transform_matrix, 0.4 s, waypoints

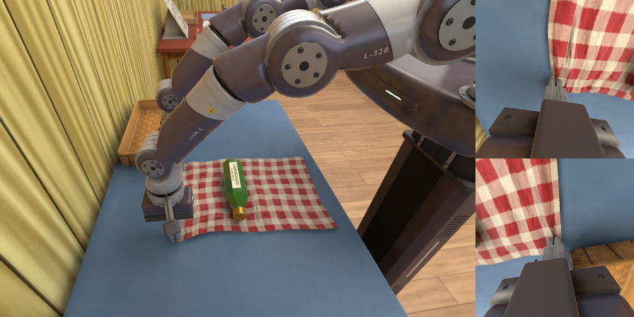R 582 -125 14, 0 0 -100, 100 0 0, 2. L 579 111 14, 0 0 -100, -100 0 0, 2. Base. Camera 491 468 509, -11 -77 -63, -99 12 3
right matrix: -0.004 1.000 0.002 0.582 1.000 0.004 0.000 -0.125 0.000 0.002 -1.000 0.014; gripper: 0.002
left matrix: 0.001 -1.000 0.001 0.579 -1.000 -0.001 -0.004 0.111 0.004 -0.001 -1.000 0.014; gripper: 0.002
base: 0.000 0.000 0.000

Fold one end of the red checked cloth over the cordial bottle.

right matrix: -0.004 1.000 -0.003 0.564 1.000 0.004 0.000 -0.125 0.000 -0.003 -1.000 0.045; gripper: 0.000
left matrix: 0.002 -1.000 -0.004 0.563 -1.000 -0.002 -0.004 0.112 0.004 0.004 -1.000 0.043
